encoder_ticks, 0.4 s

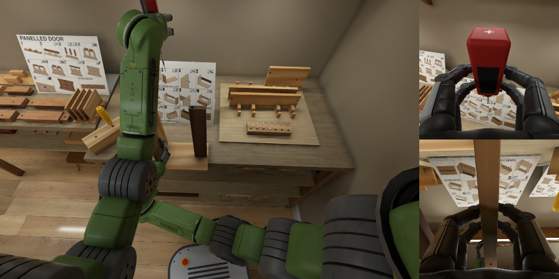R joints -61 14 10 55 -70 -84 37, 541 142 916, 99 -16 0, 16 99 0, 9, tips 19 -11 145, 18 13 145, -18 13 146, -18 -11 146. L joints -15 13 70 51 6 -77 124, 756 78 1264, 94 0 -34, 0 -100 1, 35, tips 19 24 146, 18 -26 146, -18 -26 146, -18 24 146. Torso joints 729. Base. Camera 105 -9 1564, 55 -7 -83, -13 -99 0
1354,2212,2156,2669,1251,1092,2464,9,19,-11,145,18,13,145,-18,13,146,-18,-11,146,1874,2195,2842,2633,2119,1167,3463,35,19,24,146,18,-26,146,-18,-26,146,-18,24,146,729,0,0,2048

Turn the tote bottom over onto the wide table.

1358,2137,2234,2773,1281,1105,2282,0,18,22,124,18,-33,110,-18,-34,110,-18,36,108,1970,2159,2978,2660,2428,1030,3330,20,19,-13,126,17,26,114,-19,24,114,-19,-25,116,729,0,0,2048
